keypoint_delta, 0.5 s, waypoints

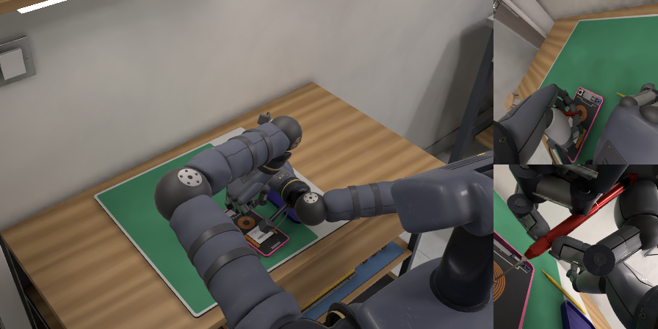R 45 961 1072, -26 64 73, -52 -72 45, 0, tips 35 65 102, 21 42 64, 5 40 64, -10 38 59, -22 38 55. L 29 951 924, 20 98 -1, 95 -19 26, 0, tips 18 -36 107, 19 -56 108, 6 -45 63, -11 -43 56, -22 -42 51. Base. Camera 1796, 2 66 75, 100 -2 0

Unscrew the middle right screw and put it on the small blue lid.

R500500500t500500500i500500501m500500500r500500500l500500500 L500498501500499497500499499t500493496i501505497m500500500r500500500l500500500
